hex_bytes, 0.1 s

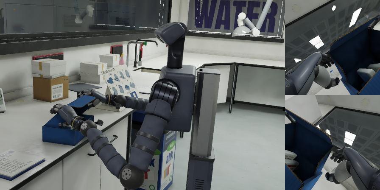R -311 485 1742, -85 50 -19, -47 -87 -18, 47, tips 15 16 124, 21 78 126, 4 78 126, -12 79 122, -27 81 109. L -369 485 1460, -70 50 51, 36 87 -35, 47, tips 15 -16 124, 21 -79 126, 4 -78 125, -12 -78 122, -27 -80 109. Base. Camera 622, 1 23 97, 100 -6 0

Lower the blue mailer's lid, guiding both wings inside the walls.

80080080080080080081F8008008008008008008008008008008008008008008008008008008008008008208008008008098037F3800800800800800800800800800800800800
